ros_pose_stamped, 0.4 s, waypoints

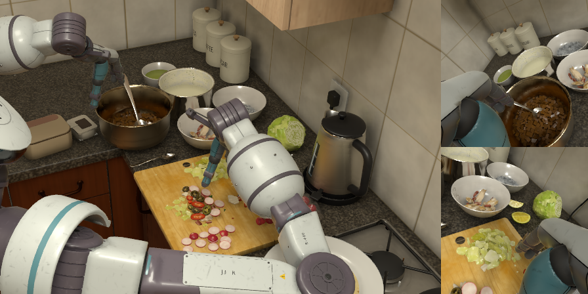R 641 -312 1016, -13 21 -97, 97 -17 -16, 119, tips 21 -14 152, 30 130 154, 6 130 155. L 714 56 1135, 0 0 -100, -100 0 0, 119, tips 22 14 152, 30 -130 154, 6 -130 154. Camera -575 -716 2054, 76 25 -60, 34 -94 3
right_pose: {position: {x: 0.6406, y: -0.3116, z: 1.0164}, orientation: {x: -0.765, y: -0.632, z: -0.019, w: 0.123}}
right_gripper: {position: 0.1190}
right_thumb: {thumb_x: 0.0213, thumb_y: -0.0136, thumb_z: 0.1519}
right_index: {index_x: 0.0299, index_y: 0.1296, index_z: 0.1536}
right_middle: {middle_x: 0.0057, middle_y: 0.1303, middle_z: 0.1545}
left_pose: {position: {x: 0.7142, y: 0.0564, z: 1.1354}, orientation: {x: -0.707, y: 0.707, z: 0.000, w: 0.000}}
left_gripper: {position: 0.1190}
left_thumb: {thumb_x: 0.0215, thumb_y: 0.0135, thumb_z: 0.1519}
left_index: {index_x: 0.0299, index_y: -0.1296, index_z: 0.1536}
left_middle: {middle_x: 0.0058, middle_y: -0.1302, middle_z: 0.1545}

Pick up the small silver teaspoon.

right_pose: {position: {x: 0.6441, y: -0.1554, z: 1.0279}, orientation: {x: -0.750, y: -0.662, z: -0.002, w: 0.000}}
left_pose: {position: {x: 0.7139, y: 0.0563, z: 1.1344}, orientation: {x: -0.707, y: 0.707, z: 0.000, w: -0.001}}
